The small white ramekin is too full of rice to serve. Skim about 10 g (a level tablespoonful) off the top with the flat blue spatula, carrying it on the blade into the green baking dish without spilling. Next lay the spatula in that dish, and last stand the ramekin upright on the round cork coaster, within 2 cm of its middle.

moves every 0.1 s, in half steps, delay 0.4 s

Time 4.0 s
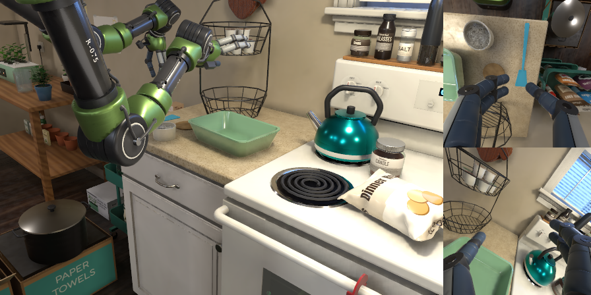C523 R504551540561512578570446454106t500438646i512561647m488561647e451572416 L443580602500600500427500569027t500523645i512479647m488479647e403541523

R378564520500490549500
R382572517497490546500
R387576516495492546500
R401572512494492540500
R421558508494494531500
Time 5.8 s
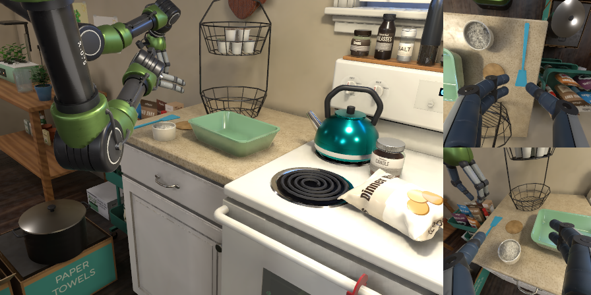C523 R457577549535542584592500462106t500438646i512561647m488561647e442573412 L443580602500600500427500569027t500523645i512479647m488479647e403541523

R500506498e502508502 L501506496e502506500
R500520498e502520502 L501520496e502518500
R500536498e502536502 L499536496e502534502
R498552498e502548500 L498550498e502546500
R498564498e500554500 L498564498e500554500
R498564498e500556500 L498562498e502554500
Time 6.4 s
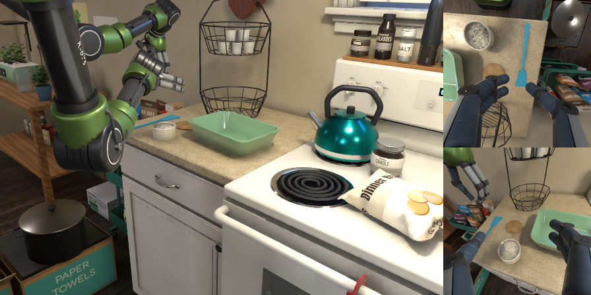C523 R457578549535542584592499462106t500438646i512561647m488561647e442574412 L443580602500600500427500569027t500523645i512479647m488479647e403542523

R500558498e502556500 L499558496e502554500
R501552496e502556502 L501552496e502552502
R501554496e502556502 L501554496e502554502
R499554496e502556502 L500554498e502552502
R498556498e502556502 L498554498e502552502
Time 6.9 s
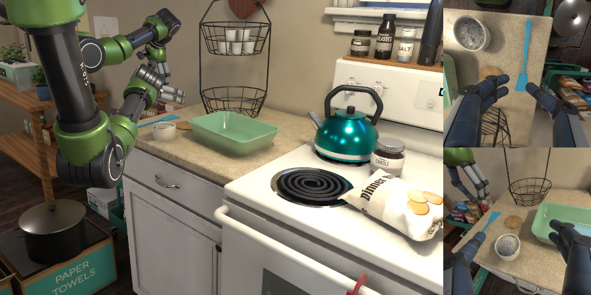C523 R457589549535542584592499462106t500438646i512561647m488561647e442585412 L443592602500600500428500569027t500523645i512479647m488479647e403553522

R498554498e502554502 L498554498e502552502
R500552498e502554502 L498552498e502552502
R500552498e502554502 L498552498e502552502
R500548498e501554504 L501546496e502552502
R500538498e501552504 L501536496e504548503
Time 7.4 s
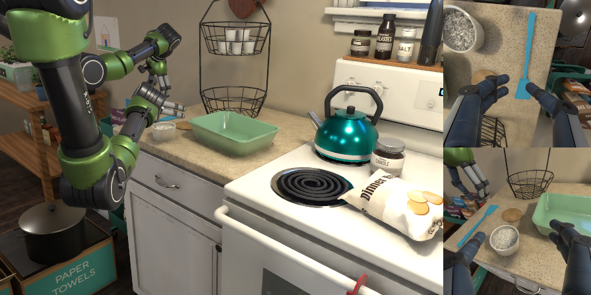C523 R457601549535542584592499462106t500438646i512561647m488561647e442597411 L443603602500600500428500569027t500523645i512479647m488479647e403564522

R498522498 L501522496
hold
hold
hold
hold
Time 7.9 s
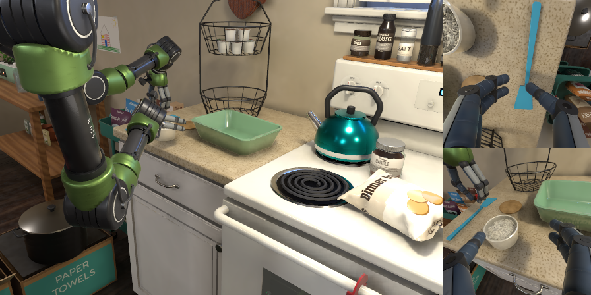C523 R457611549535542584592500462106t500438646i512561647m488561647e442607412 L443613601500600500427500569027t500523645i512479647m488479647e403575523

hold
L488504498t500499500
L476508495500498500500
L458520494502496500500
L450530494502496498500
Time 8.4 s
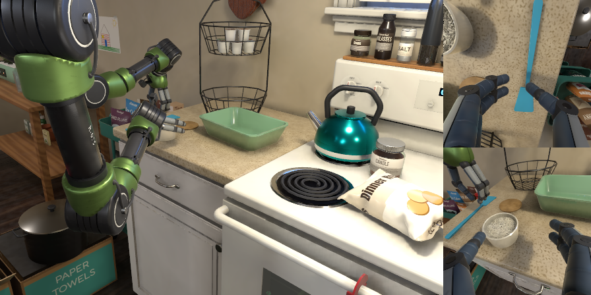C523 R457611549535542584592499462106t500438646i512561647m488561647e442608412 L443614601500600500427500569027t500523645i512479647m488479647e403575523

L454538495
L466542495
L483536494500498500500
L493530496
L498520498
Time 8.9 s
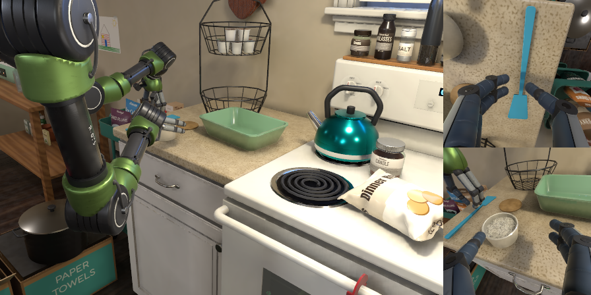C523 R457611549535542584592499462106t500438646i512561647m488561647e442608412 L436618601500600501426500568026t500522645i512479647m488479647e398580520

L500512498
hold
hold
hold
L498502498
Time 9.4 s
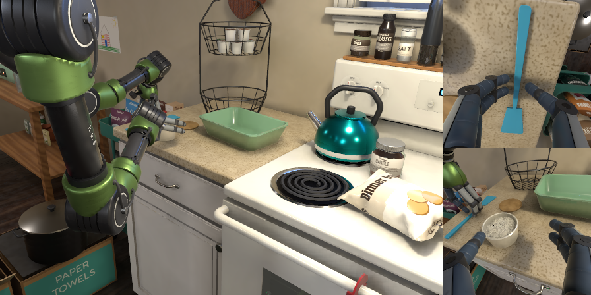C523 R457612549535542584592499462106t500438646i512561647m488561647e442608412 L434625601500600500426500567026t500522645i512479647m488479647e397582519

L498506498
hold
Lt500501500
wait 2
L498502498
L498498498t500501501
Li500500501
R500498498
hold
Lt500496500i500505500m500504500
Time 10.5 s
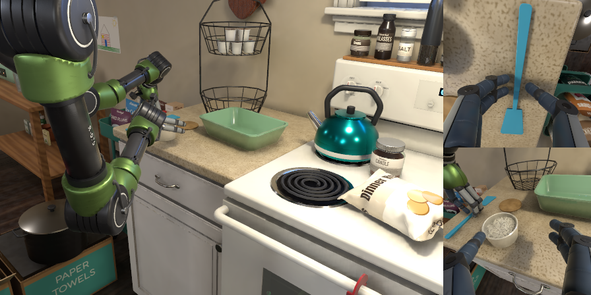C523 R457611549535542584592500462106t500438646i512561647m488561647e442608412 L434625601501600500426500567026t500522645i512479646m488479646e397582519

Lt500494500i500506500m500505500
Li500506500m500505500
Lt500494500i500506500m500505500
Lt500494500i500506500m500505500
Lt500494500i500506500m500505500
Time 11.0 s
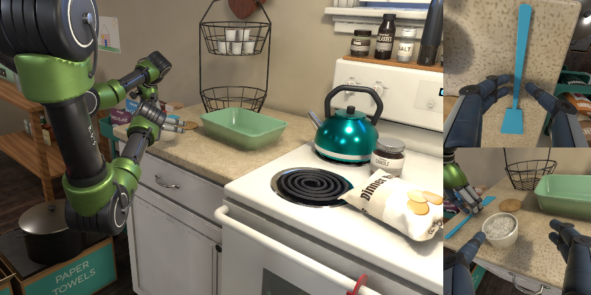C523 R457611549535542584592499462106t500438646i512561647m488561647e442608412 L434625601500600500426500567021t500519646i512482647m488481647e397582519

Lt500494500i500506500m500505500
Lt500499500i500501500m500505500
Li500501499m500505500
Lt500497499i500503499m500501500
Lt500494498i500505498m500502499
